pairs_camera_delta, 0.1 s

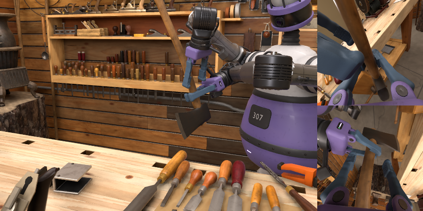R 122 -88 1023, -8 85 53, -70 33 -63, 70. L 111 -31 1042, -81 42 -40, -43 3 90, 10. Camera 373, 0 -97 -24

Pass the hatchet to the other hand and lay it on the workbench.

R: position x=-5 y=+7 z=+12 | L: position x=+1 y=-2 z=+0 rotation rx=-0.2 ry=+0.0 rz=+0.0 grip=-10
